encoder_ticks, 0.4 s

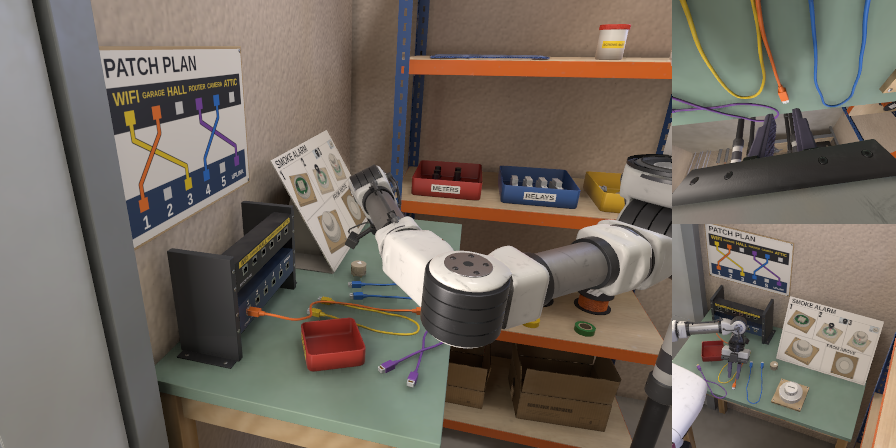R joints -51 88 86 113 -116 -101 102, 597 -66 966, -44 -10 -89, 22 -98 0, 24. Torso joints 671. Camera 476 733 1407, 32 -87 -37, -94 -35 0
1471,3045,3029,3331,732,900,3204,24,671

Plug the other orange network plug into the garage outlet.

1461,3020,3053,3339,763,922,3190,24,671
